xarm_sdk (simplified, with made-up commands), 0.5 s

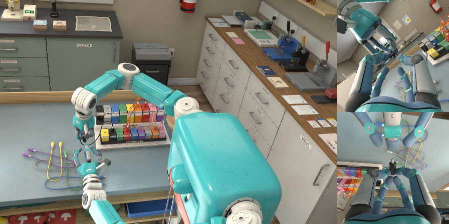R 437 -351 240, 2 -26 -96, 77 -62 18, 9, tips 0 -14 123, 16 0 123, 0 8 120, -7 0 120. L 431 -280 218, 8 -96 26, -100 -9 0, 30, tips 0 22 123, 22 0 123, 0 -22 123, -22 0 123. Base. Camera 464 745 1123, -26 -78 -56, -96 24 12
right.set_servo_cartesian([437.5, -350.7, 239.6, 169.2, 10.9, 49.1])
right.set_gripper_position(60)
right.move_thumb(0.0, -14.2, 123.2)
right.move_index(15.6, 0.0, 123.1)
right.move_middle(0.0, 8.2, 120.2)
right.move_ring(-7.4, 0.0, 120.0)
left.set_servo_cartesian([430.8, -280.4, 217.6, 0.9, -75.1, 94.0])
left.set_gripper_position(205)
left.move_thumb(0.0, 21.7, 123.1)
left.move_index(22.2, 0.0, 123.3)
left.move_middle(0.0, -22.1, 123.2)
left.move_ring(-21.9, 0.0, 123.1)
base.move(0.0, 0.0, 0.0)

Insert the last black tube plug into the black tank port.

right.set_servo_cartesian([434.9, -351.3, 239.5, 169.3, 10.8, 49.1])
right.set_gripper_position(0)
right.move_thumb(0.0, -7.6, 120.2)
right.move_index(4.7, 1.0, 118.2)
right.move_middle(0.0, 6.7, 119.5)
right.move_ring(-5.5, 0.0, 119.1)
left.set_servo_cartesian([429.8, -280.7, 217.7, 0.8, -75.1, 94.1])
left.move_thumb(0.0, 21.3, 122.8)
left.move_index(21.3, 0.0, 122.8)
left.move_middle(0.0, -21.4, 123.1)
left.move_ring(-21.3, 0.0, 123.0)
base.move(-0.2, 0.0, 0.0)
